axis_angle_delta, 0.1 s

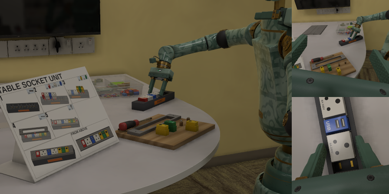R 555 -437 53, 28 45 -85, 84 -54 0, 52. L 221 306 445, 53 -85 -7, -82 -48 -30, 110. Base. Camera 608 1715 545, 0 -97 -23, -100 0 0

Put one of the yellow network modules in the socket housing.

right position: -0.1 0.0 0.2; rotation: -0.55 -0.75 -0.37 0.1
left position: 0.0 0.0 0.0
base: 0.0 0.0 0.0
